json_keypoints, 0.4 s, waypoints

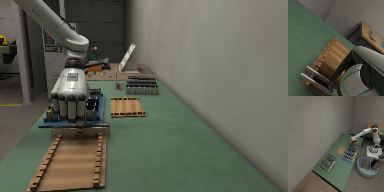R 513 -151 48, 0 0 -100, -19 -98 0, 1, tips 21 50 176, 22 83 178, 9 62 105, -14 57 94, -30 56 85. Base. Camera 482 -863 344, 33 91 -26, 94 -34 2
{"arm": {"points": [512.9, -151.3, 168.0, 515.3, -140.7, 48.0, 511.3, -161.3, 48.0], "thumb": [21.2, 50.0, 176.2], "index": [22.4, 83.0, 178.1], "middle": [9.3, 61.7, 104.9], "ring": [-14.2, 57.0, 93.6], "little": [-30.4, 55.7, 84.8]}, "base": [0.0, 0.0, 0.000]}

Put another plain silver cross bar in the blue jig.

{"arm": {"points": [512.4, -152.1, 156.5, 514.9, -142.0, 36.6, 511.0, -161.6, 36.5], "thumb": [21.2, 52.1, 176.1], "index": [22.4, 80.0, 178.1], "middle": [9.3, 61.7, 105.0], "ring": [-14.3, 57.1, 93.6], "little": [-29.9, 55.8, 84.3]}, "base": [0.0, -0.1, 0.000]}
